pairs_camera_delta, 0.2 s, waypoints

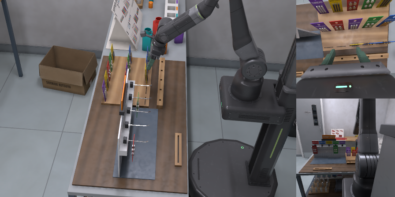R 6 -181 1957, -35 68 64, 6 -67 74, 68. Base. Camera 1375, 4 -73 -68

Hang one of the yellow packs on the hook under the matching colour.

position x=+4 y=-11 z=+35 rotation rx=+0.2 ry=+0.4 rz=-0.4
